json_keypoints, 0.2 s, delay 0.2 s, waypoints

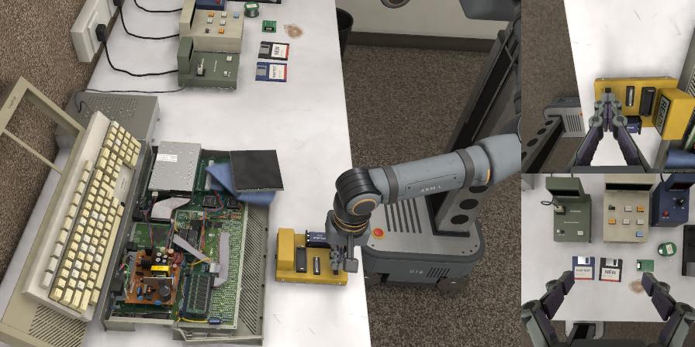R 567 -218 215, 35 0 -94, 0 -100 0, 106. L 400 567 53, 0 1 -100, 100 0 0, 0. Camera 566 1093 926, 0 -65 -76, -100 -5 4
{"right": {"points": [524.9, -218.4, 327.6, 567.2, -155.1, 215.4, 567.1, -281.0, 215.0]}, "left": {"points": [399.9, 565.6, 173.2, 409.8, 566.7, 53.2, 389.8, 566.8, 53.2]}}

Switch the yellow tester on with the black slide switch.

{"right": {"points": [525.9, -216.9, 327.5, 568.0, -153.6, 215.4, 568.0, -279.6, 215.0]}, "left": {"points": [399.8, 562.1, 166.7, 409.9, 561.9, 46.7, 389.2, 561.9, 46.7]}}
